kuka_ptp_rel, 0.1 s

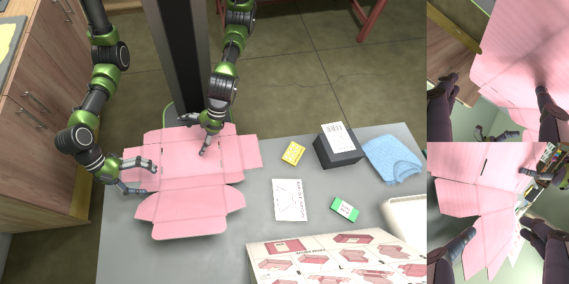R joints 11 6 95 24 -74 -114, 577 -147 103, 21 84 -49, -54 52 66, 75, tips 0 -46 145, 12 45 147, -12 45 147. L joints -19 -13 112 5 -67 -118, 405 3 49, -7 -65 -76, 83 38 -40, 126, tips 0 75 146, 12 -74 147, -12 -74 147. Torso joints 659. Base. Camera 843 67 819, -46 1 -89, 12 99 -5

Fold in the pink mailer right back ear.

R: PTP_REL {A1 0.43, A2 0.81, A3 -2.37, A4 0.41, A5 1.23, A6 -1.09}
R: GRIP(74.9)
